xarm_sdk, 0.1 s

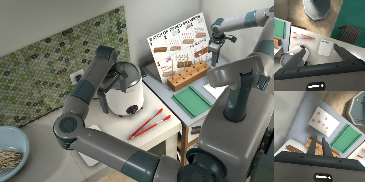R 377 -721 155, 0 0 -100, 1 100 0, 23. L 577 -37 411, 0 0 -100, 0 100 0, 128. Base. Camera -91 690 1518, 41 -54 -74, -85 -53 -8
right.set_servo_cartesian([377.1, -720.8, 154.6, -179.8, 0.2, 179.6])
right.set_gripper_position(150)
left.set_servo_cartesian([576.8, -37.4, 411.2, 179.9, -0.1, -180.0])
left.set_gripper_position(850)
base.move(0.0, 0.0, 0.0)

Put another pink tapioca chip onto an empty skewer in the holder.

right.set_servo_cartesian([335.0, -727.4, 93.1, -179.9, 0.1, 176.1])
left.set_servo_cartesian([576.8, -37.7, 410.9, 179.9, -0.1, -180.0])
